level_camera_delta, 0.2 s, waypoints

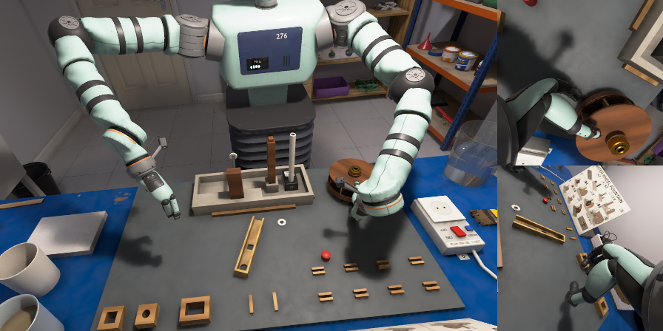R -225 500 418, 0 100 0, 63 0 -78, 21, tips 13 16 91, 14 62 91, 5 37 62. L 258 588 515, 19 34 92, 7 -94 33, 66, tips 12 0 105, 18 -78 105, 4 -78 105. Base. Camera 650, -5 66 75, 100 7 0

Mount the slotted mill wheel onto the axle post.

R500500500500499501501t500499501m500500500 L501501500499501500499t500500500i500500501m500500500 B501501500
